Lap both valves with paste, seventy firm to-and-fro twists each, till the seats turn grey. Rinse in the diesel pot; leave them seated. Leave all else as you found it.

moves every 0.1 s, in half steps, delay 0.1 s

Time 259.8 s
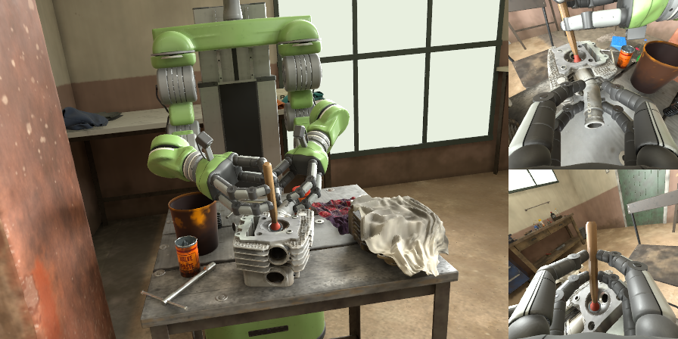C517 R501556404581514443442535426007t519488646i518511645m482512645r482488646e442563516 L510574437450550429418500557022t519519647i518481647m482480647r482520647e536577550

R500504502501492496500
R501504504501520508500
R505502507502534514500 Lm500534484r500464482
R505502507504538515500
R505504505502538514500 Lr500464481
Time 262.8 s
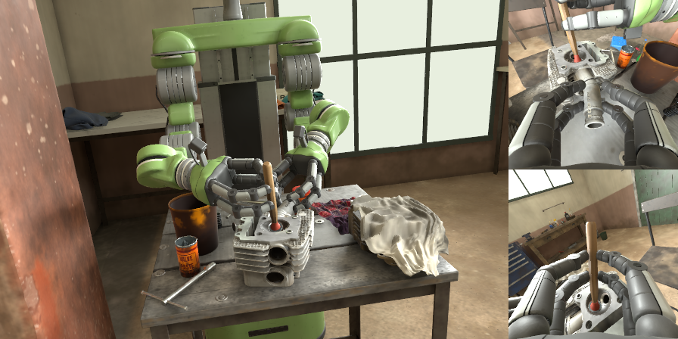C517 R501556404587510451451536421007t518488646i518511645m482512645r482488646e440561511 L510574437450550429418500557022t519519647i518481647m482480646r482520647e536577550

R505502507502534514500
R505504507504536517500
R505504505504538515500
R506504503502538514500
R505504505502538516500
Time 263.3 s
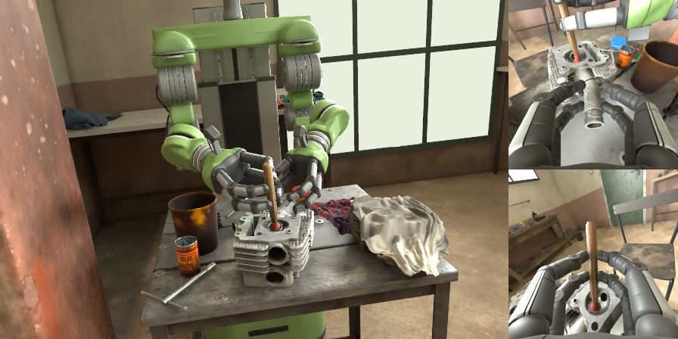C517 R501556404565521428425530441007t518488646i518511645m482512645r482489646e444560522 L510574437450550429418500557022t519519647i518481647m482480647r482520647e536577550

R506504503502538516500
R506504503502536514500
R506504503502538514500
R504506501502538514500
R504506501502538514500
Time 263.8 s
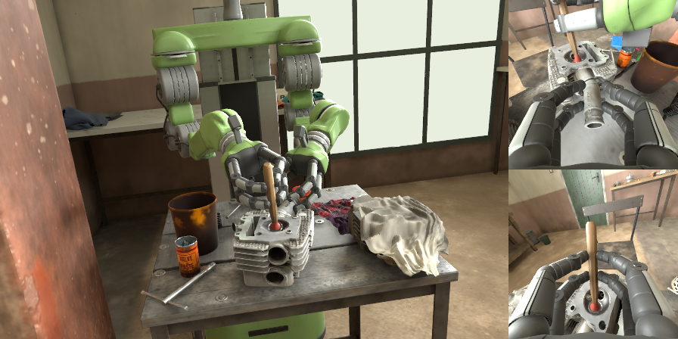C517 R502556404534530411406519471007t518488646i518511645m482512645r482489646e449557528 L510574437450550429418500557022t519519647i518481647m482480647r482520647e536577550

R504506501504538517500
R504504501502536514500
R502504500501524510500
hold
hold
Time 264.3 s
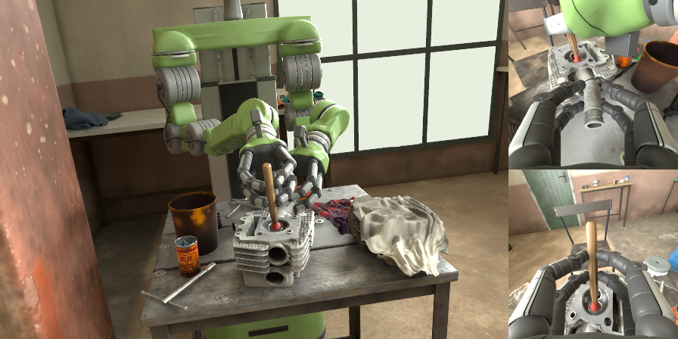C517 R502556404506534406400508497007t518488646i518511645m482512645r482489646e457555525 L510574437450550429418500557022t519519647i518481647m482480647r482520647e536577550

Rm501465478r501534479
R498504502500498498500
R496506499499486494500e483518506 Le500498498
R494506499497472490500
R494506501498464486500
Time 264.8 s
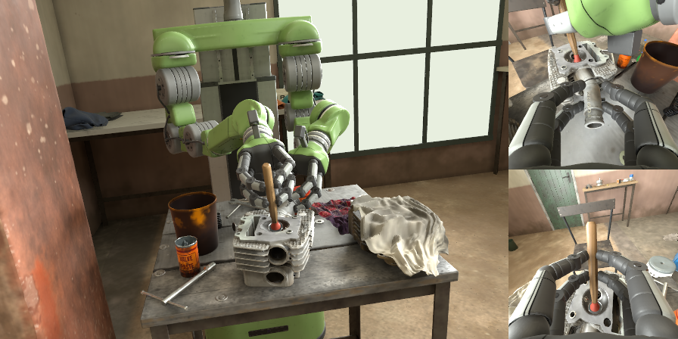C517 R502556404513533406401511490007t518488646i518511645m482512645r482489645e456557526 L510574437450550429418500558022t519519647i518481647m482480647r482520647e536577550

R494506499498462486500
R494506499498462486500
R494506499498462486500
R494506499498462486500
R494506499498462484500
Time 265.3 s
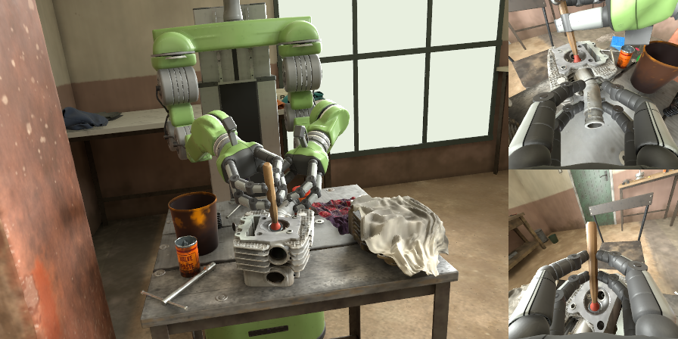C517 R501556404548527417413523457007t518488646i518511645m482512645r482489646e448558527 L510574438450550429418500557022t519519647i518481647m482480646r482520647e536577550

R494506499498462484500
R496506499496462485500
R496506497496462485500
R496506497498462486500
R496506497498462486500
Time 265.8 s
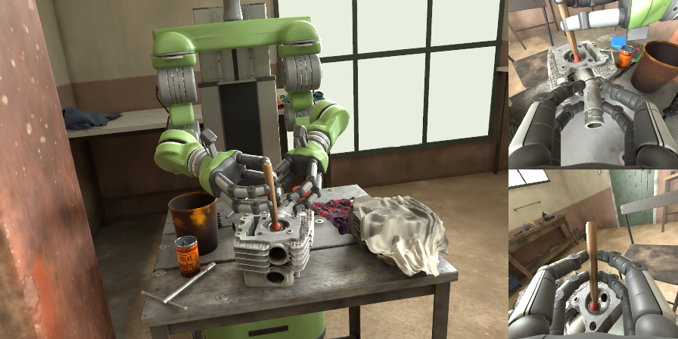C517 R501556404576517438436533431007t518488646i518511645m482512645r482489646e443562519 L510574438450550429418500557022t519519647i518481647m482480646r482520647e536577550

R496506499498466488500
R500504502500492498500 Lm500535482
R503504505503520508500
R503504506502534514500
R505504507502536514500
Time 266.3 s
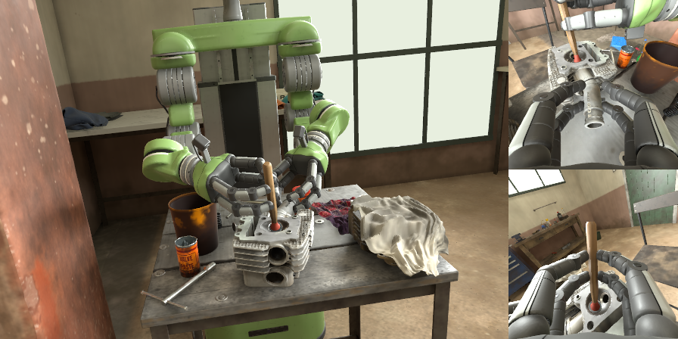C517 R501556404580515442441535427007t518488646i518511645m482512645r482489646e441562514 L510574437450550429418500557022t519519647i518481647m482480646r482520647e536577550

R505504505502538514500
R506504503504538517500
R506504503504538517500
R506504503502538514500
R506504503502536514500
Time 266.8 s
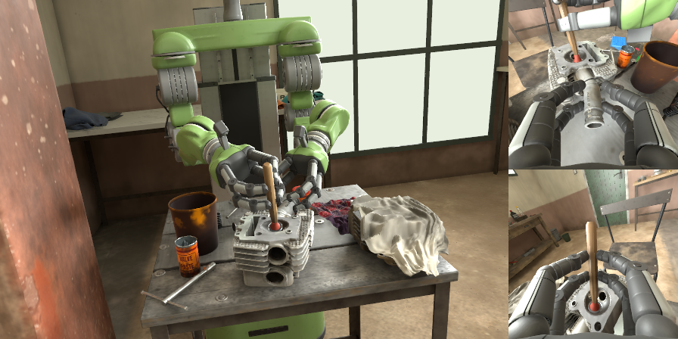C517 R501556404553526419416526452007t518488646i518511645m482512645r482489645e445559525 L510574437450550429418500557022t519519647i518481647m482480646r482520647e536577550

R506504503502536516500
R504504503502538516500
R504506503502540514500
R504506501502538514500
R504504501502534514500
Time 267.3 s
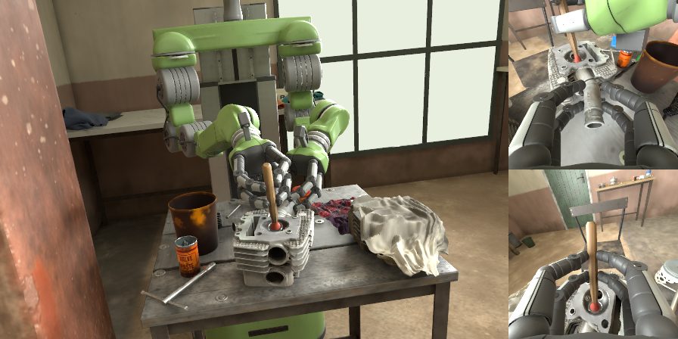C517 R502556404520532407402514484007t518488646i518511645m482512645r482489645e452557528 L510574437450550429418500557022t519519647i518481647m482480646r482520647e536577550

R500504500501508504500
R496506499499480492500
R492506501498466486500
R492506501498464486500
R494506499498464486500
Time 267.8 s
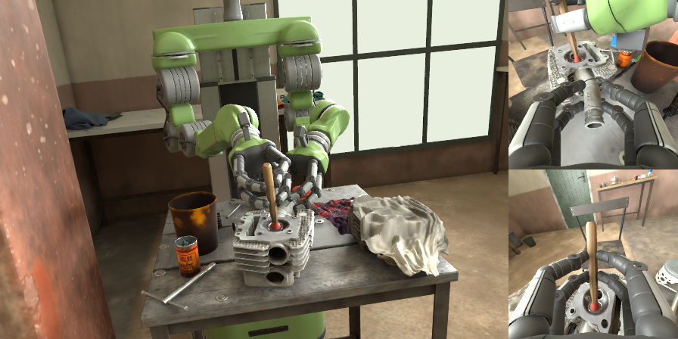C517 R502556404528531409404517477007t518488646i518511645m482512645r482489645e452556528 L510574438450550429418500558022t519519647i518481647m482480646r482520647e536577550

R494506499498462486500
R494506499498462486500
R494506499498462486500 Lm500535483
R494506499496462483500
R496506497496462483500
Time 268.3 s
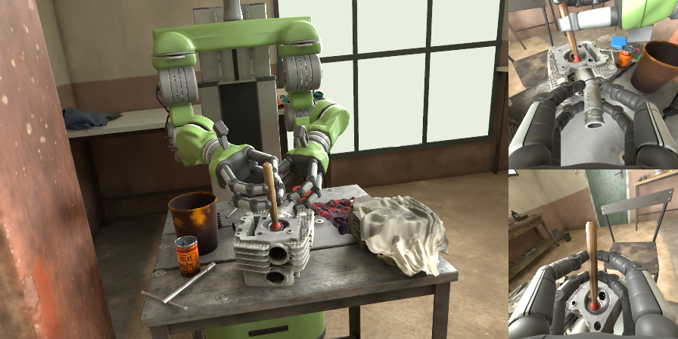C517 R501556404560524424421528446007t518488646i518511645m482512645r482489645e445559525 L510574438450550429418500557022t519519647i518481647m482480646r482520647e536577550

R496506497498462486500
R496506497498462486500
R496506497498462486500
R496506499498466488500
R498504502498492498500
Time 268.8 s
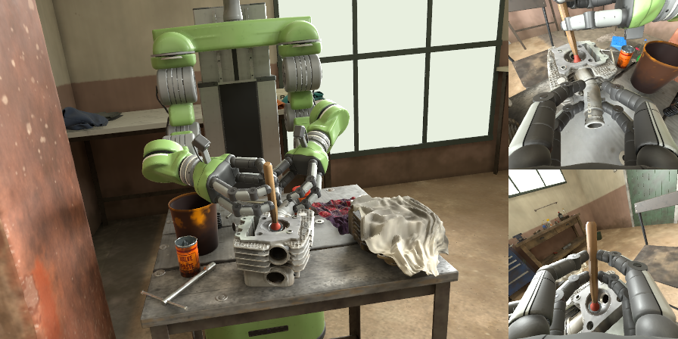C517 R501556404585512448448536423007t518488646i518511645m482512645r482489646e441562514 L510574437450550429418500557022t519519647i518481647m482480646r482520647e536577550

R501504504501520508500
R503502506502534514500t500525487i500465477r500535478
R505504507504536517500
R505504505504538515500
R504504503502538514500
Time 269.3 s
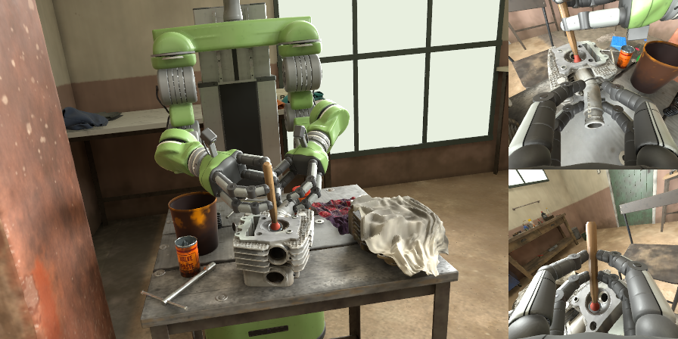C517 R501556404571520432430531436007t518488646i518511645m482512645r482489645e443562519 L510574438450550429418500557022t519519647i518481647m482480646r482520647e536577550

R504504503502536516500
R506504503502536516500
R506504503502538516500
R504504503502538516500
R504504503502538514500
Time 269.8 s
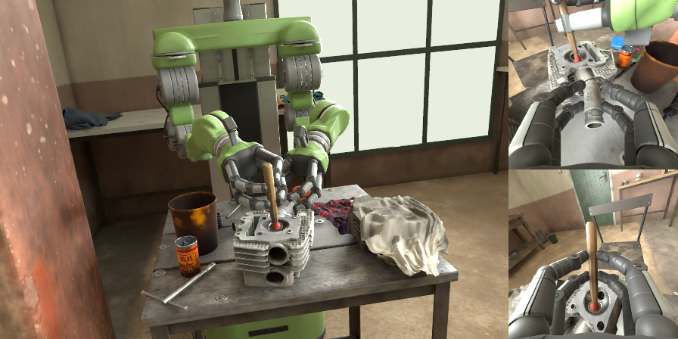C517 R502556404541528413409521464007t518488646i518511645m482512645r482489645e448558528 L510574437450550429418500557022t519519647i518481647m482480646r482520647e536577550

R504504501504538515500
R504504501504538517500
R504504501502536514500
R502504500501524510500
hold
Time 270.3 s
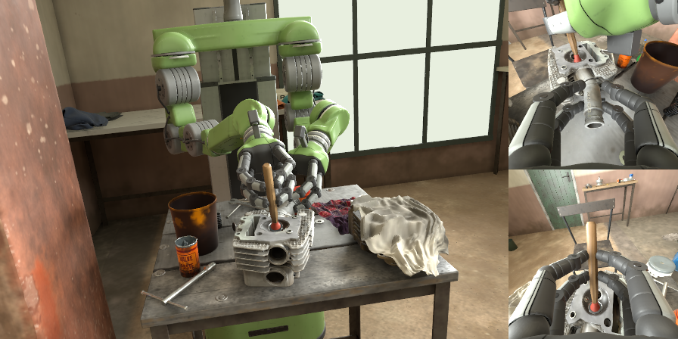C517 R502556404507534406401509495007t518488646i518511645m482512645r482489645e456556526 L510574437450550429418500557022t519519647i518481647m482480646r482520647e536577550

R498504502
hold
R498504500500498500500
R496506499499486494500e483518506 Le500498498
R494506501498472488500
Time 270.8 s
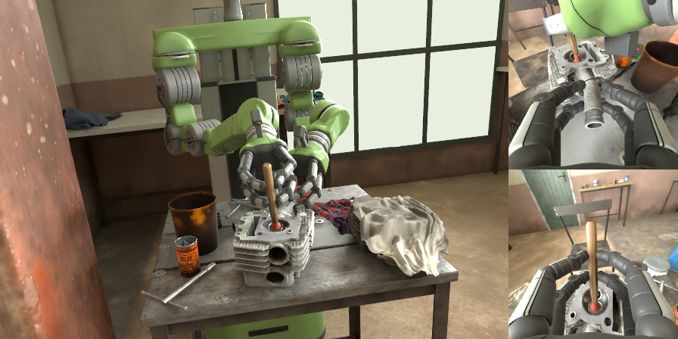C517 R502556404507534406401509495007t518488646i518511645m482512645r482489645e457556525 L510574437450550429418500557022t519519647i518481647m482480646r482520647e536577550

R494506501498464486500
R494506499498462486500
R492506499498462486500
R494506499498462486500
R494506499498462486500
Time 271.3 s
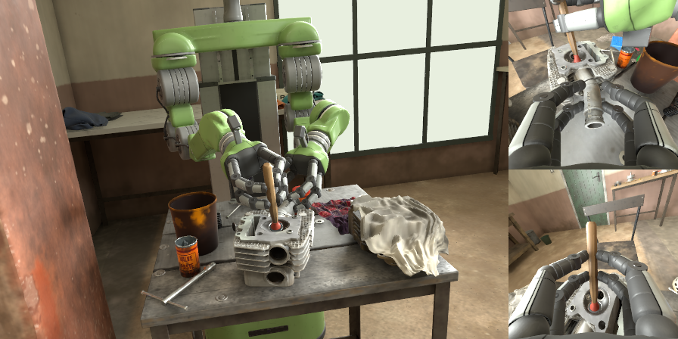C517 R502556404538529412408520467007t518488646i518511645m482512645r482488646e449558528 L510574438450550429418500557022t519519647i518481647m482480646r482520647e536577550

R494506499498462486500
R494506499498462486500
R494506497498462486500
R496506497498462486500
R496506499498462486500
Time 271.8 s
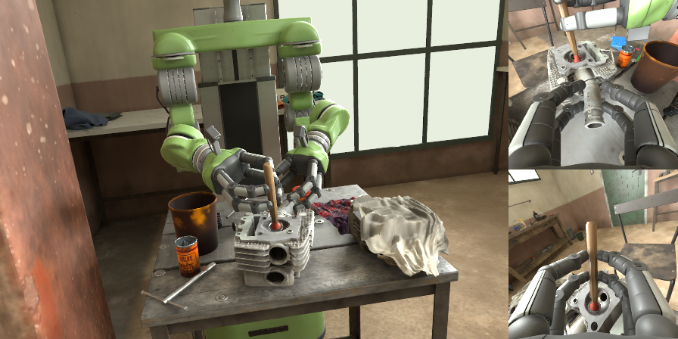C517 R501556404571519433431532435007t518488646i518511645m482512645r482488646e444562521 L510574438450550429418500557022t519519647i518481647m482480646r482520647e536577550

R496506499498462486500
R496506499498468486500
R498504502501492496500
R501504504501520508500
R505502507502534516500
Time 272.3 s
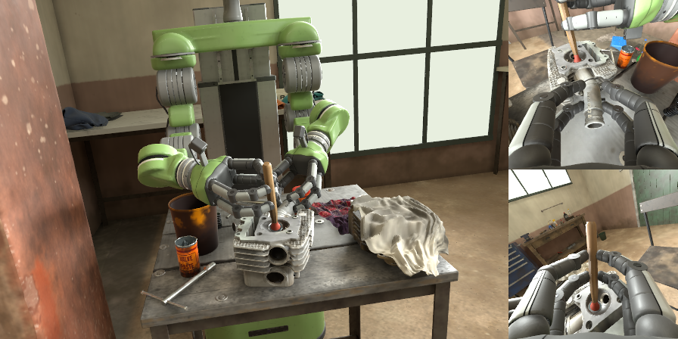C517 R501556404584512448447536423007t518488646i518511645m482512645r482489646e440562511 L510574437450551429418500557022t519519647i518481647m482480646r482520647e536577550

R505502507504536517500
R503504505504536515500
R504504503502538516500
R506504503502538516500
R506504503502538514500
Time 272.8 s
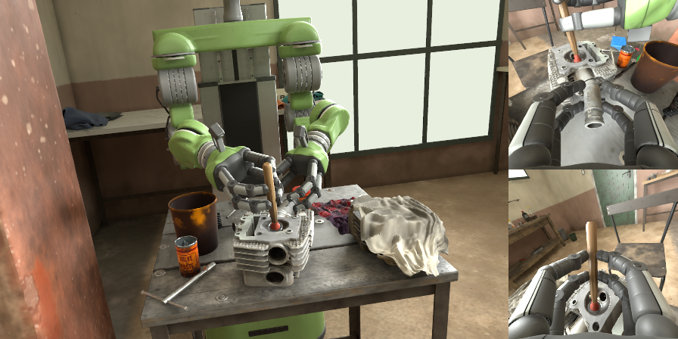C517 R501556404560523423420527446007t518488646i518511645m482512645r482489645e444561524 L510574438450550429418500557022t519519647i518481647m482480646r482520647e536577550

R504504503502538514500
R504504503502536516500
R506504503504538517500
R504504501504538517500
R504506501502538514500t500526486
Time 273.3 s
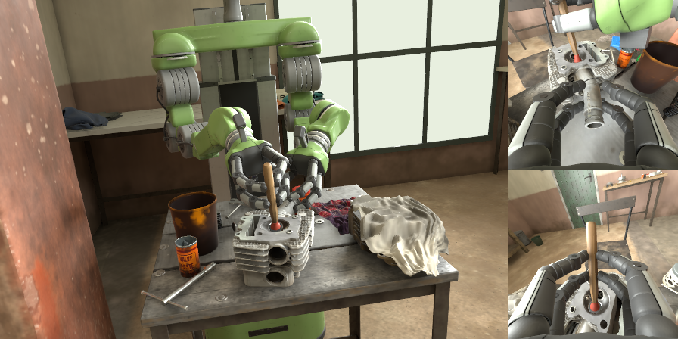C517 R502556404527531409404516477007t518488646i518511645m482512645r482489645e450557528 L510574437450550429418500557022t519519647i518481647m482480646r482520647e536577550

R504504501500534512500
R500504500499508504500
R496506501499480494500
R492506501500466486500
R492506501498464486500
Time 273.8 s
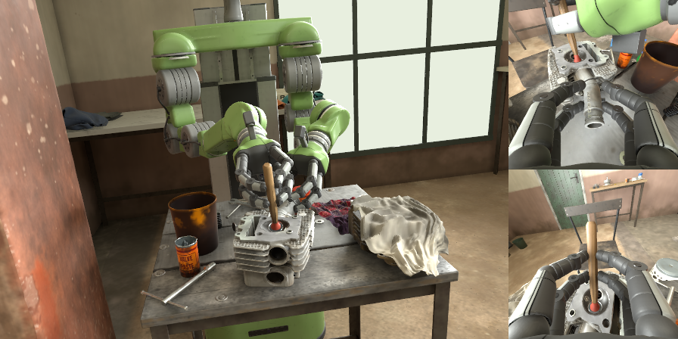C517 R502556404521532408402514483007t518488646i518511645m482512645r482489645e454557527 L510574437450550429418500558022t519519647i518481647m482480646r482520647e536577550

R494506499498464486500
R494506499498462486500
R494506499498462486500
R494506499498462486500
R494506499498462484500
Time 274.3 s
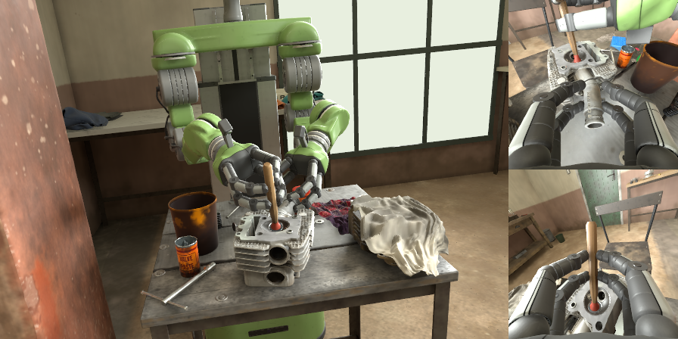C517 R501556404554525420416526452007t518488646i518511645m482512645r482489645e446559526 L510574438450550429418500557022t519519647i518481647m482480646r482520647e536577550

R494506497498462484500
R496506497498462486500
R496506499498462486500
R496506499498462486500
R496506499498466488500
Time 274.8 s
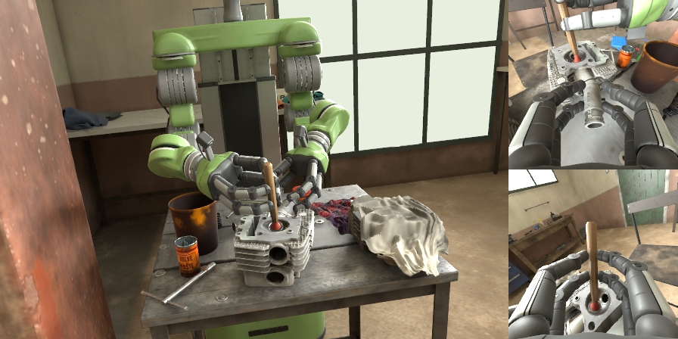C517 R501556404581514443442535426007t518488646i518511645m482512645r482489645e442562516 L510574438450550429418500557022t519519647i518481647m482480646r482520647e536577550

R498504502498492498500
R501504504501520508500
R503502506502534514500
R505502505504536517500
R505504505504538515500
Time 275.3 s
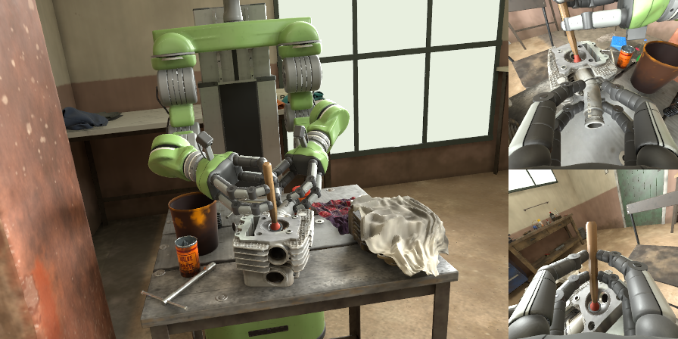C517 R501556404576517437435533431007t518488646i518511645m482512645r482489646e442562517 L510574437450550429418500557022t519519647i518481647m482480646r482520647e536577550

R503504505502538514500
R505504505502536516500
R506504503504536517500
R504504503504538515500
R504504503502538514500
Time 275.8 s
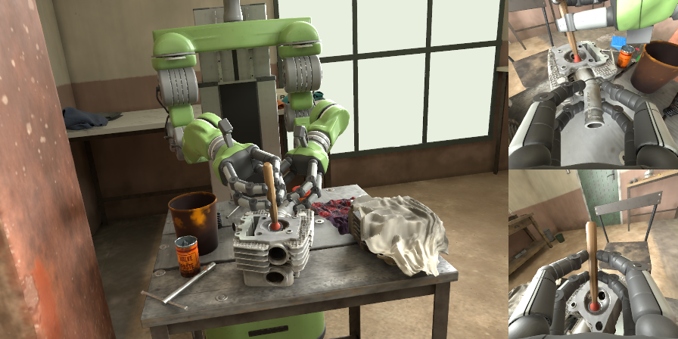C517 R501556404548527416412523458007t518488646i518511645m482512645r482489645e446559527 L510574437450550429418500557022t519519647i518481647m482480646r482520647e536577550

R506504501502538516500
R506504501502538516500
R504504501502538514500
R502504500502536514500
R502504500501524510500
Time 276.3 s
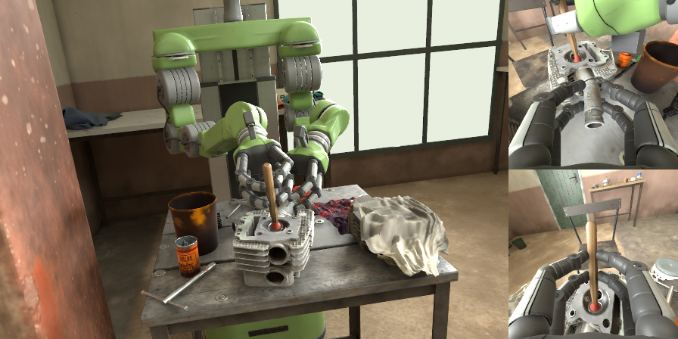C517 R502556404516532407402512487007t518488646i518511645m482512645r482489645e454557527 L510574437450550429418500557022t519519647i518481647m482480646r482520647e536577550

hold
R498504502
hold
R498504500500498500500
R496506499501486494500e485516504 Le500498498
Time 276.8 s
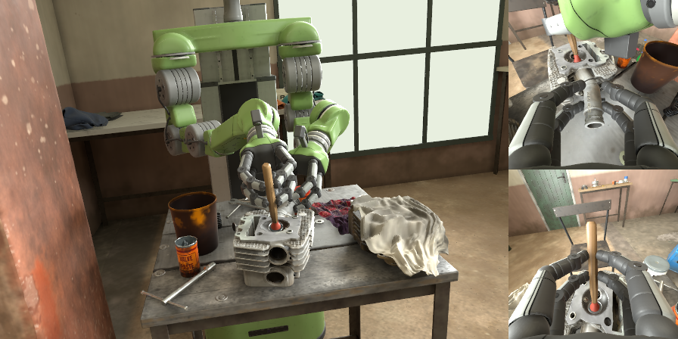C517 R502556404506533406400508497007t518488646i518511645m482512645r482489645e458556525 L510574437450550429418500557022t519519647i518481647m482480646r482520647e536577550

R494506499500472488500
R494506501498464486500
R494506501498462486500
R492506499498462486500
R494506499498462486500
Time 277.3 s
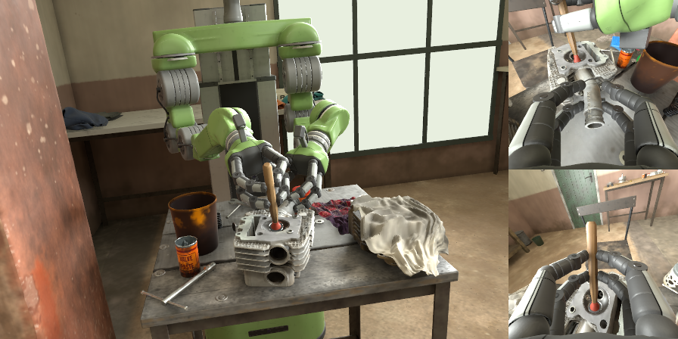C517 R502556404535530411406519470007t518488646i518511645m482512645r482489646e451559527 L510574438450550429418500557022t519519647i518481647m482480646r482520647e536577550

R494506499498462486500
R494506499498462486500
R494506499498462486500
R494506499498462486500 Lm500534484
R494506497498462484500t500526485i500465478m500465479r500535477
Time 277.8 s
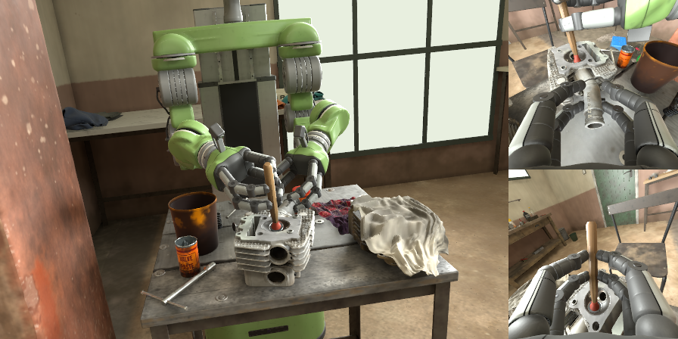C517 R501556404566522428425530440007t518488646i518511645m482512645r482488646e444562523 L510574438450550429418500557022t519519647i518481647m482480646r482520647e536577550

R494506497498462484500
R494506499498462486500
R496506499498466488500
R498504502498492498500
R499504504501520508500
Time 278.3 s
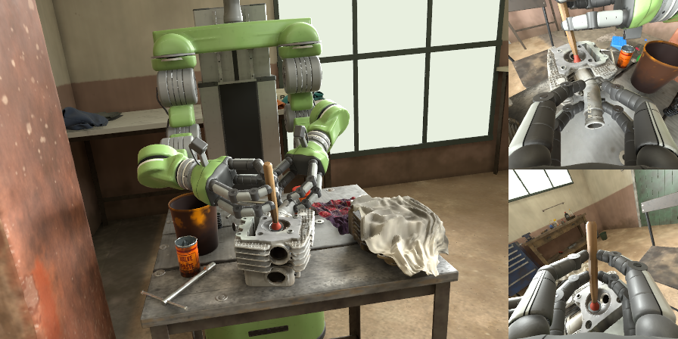C517 R501557404587510451451536421007t519488646i518511645m482512645r482488646e440563511 L510574437451551429418500557022t519519647i518481647m482480646r482520647e536577551

R503502506502534514500
R503504505504536517500
R503504505504538517500
R504504503502538516500
R504504503502538516500
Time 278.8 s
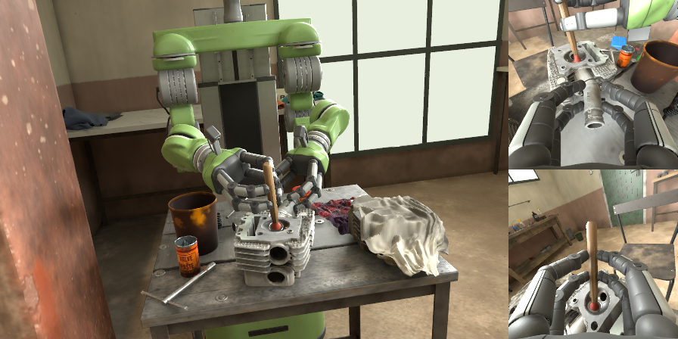C517 R501556404565521427425530441007t519488646i518511645m482512645r482489646e444562522 L510574438450550429418500557022t519519647i518481647m482480646r482520647e536577550

R504504503504538515500
R504504503504538515500
R504504503502536516500
R504504503502538516500
R504506501502538516500
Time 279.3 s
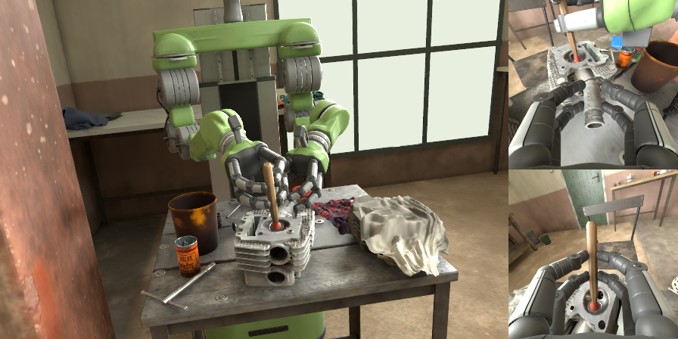C517 R502556404538529412408520467007t519488646i518511646m482512645r482489645e449559528 L510574438450550429418500557022t519519647i518481647m482480646r482520647e536577550

R504506501502538516500
R502504500502534514500
R498504500502508502500
R494506499499480492500
R492506501498466488500
